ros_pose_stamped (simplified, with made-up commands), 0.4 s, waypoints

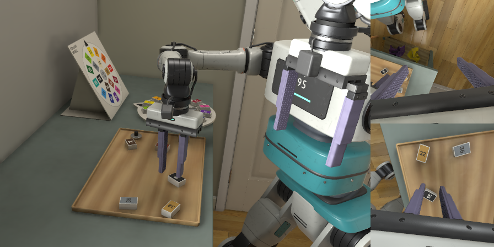R 446 -67 70, -1 0 -100, 72 -70 0, 37. L 319 222 285, 0 0 -100, 0 100 0, 128. Base. Camera 760 633 551, -40 -82 -41, -91 40 8
right_pose: {position: {x: 0.4462, y: -0.0666, z: 0.0700}, orientation: {x: -0.921, y: -0.389, z: 0.002, w: 0.001}}
right_gripper: {position: 0.0369}
left_pose: {position: {x: 0.3194, y: 0.2223, z: 0.2852}, orientation: {x: 0.000, y: 1.000, z: 0.000, w: 0.000}}
left_gripper: {position: 0.1280}
base: {forward: 0.0000, left: 0.0000, turn_left: 0.000}

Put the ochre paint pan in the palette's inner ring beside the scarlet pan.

right_pose: {position: {x: 0.4770, y: 0.0179, z: 0.0598}, orientation: {x: -0.950, y: -0.312, z: -0.003, w: -0.001}}
left_pose: {position: {x: 0.3196, y: 0.2222, z: 0.2854}, orientation: {x: 0.000, y: 1.000, z: -0.001, w: 0.000}}
base: {forward: -0.0001, left: 0.0000, turn_left: 0.000}
